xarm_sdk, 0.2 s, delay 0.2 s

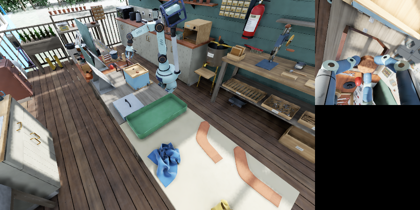R 336 -204 260, 25 -7 -97, 96 -10 25, 33, tips 0 -25 147, 21 12 147, -21 13 146. Base. Camera 1001 1305 984, -41 -58 -70, -79 61 -5
arm.set_servo_cartesian([336.3, -203.6, 259.9, 165.3, 2.2, 83.4])
arm.set_gripper_position(199)
arm.move_thumb(0.0, -25.2, 146.7)
arm.move_index(20.8, 11.6, 146.7)
arm.move_middle(-21.5, 12.5, 146.2)
base.move(0.0, 0.0, 0.0)

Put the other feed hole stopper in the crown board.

arm.set_servo_cartesian([386.1, -118.1, 257.8, 164.8, 0.2, 82.6])
arm.set_gripper_position(112)
arm.move_thumb(0.0, -15.7, 143.2)
arm.move_index(9.8, 5.4, 141.8)
arm.move_middle(-10.2, 5.8, 141.0)
base.move(0.0, 0.1, 0.0)
